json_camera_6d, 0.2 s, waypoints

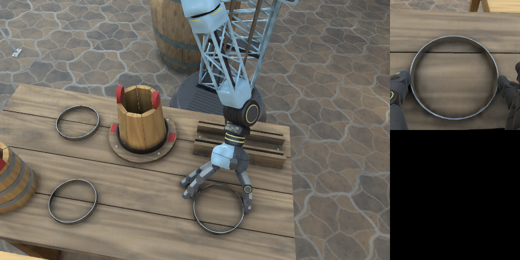R 78 212 901, -21 97 13, -97 -22 5, 145, tips 0 -86 177, 30 105 172, 0 82 179, -30 124 157. Base. Camera 1630, 7 -58 -81
{"arm": {"position": [0.078, 0.212, 0.901], "rotation": [-0.079, 0.113, -0.990, -0.974, -0.222, 0.052], "gripper": 0.145, "thumb": [0.000, -0.086, 0.177], "index": [0.030, 0.105, 0.172], "middle": [0.000, 0.082, 0.179], "ring": [-0.030, 0.124, 0.157]}, "base": [0.000, 0.000, 0.000]}

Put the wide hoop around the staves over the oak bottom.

{"arm": {"position": [0.080, 0.206, 0.891], "rotation": [-0.088, 0.109, -0.990, -0.975, -0.212, 0.063], "gripper": 0.130, "thumb": [0.000, -0.058, 0.182], "index": [0.030, 0.099, 0.174], "middle": [0.000, 0.040, 0.183], "ring": [-0.030, 0.118, 0.162]}, "base": [0.000, 0.000, 0.000]}
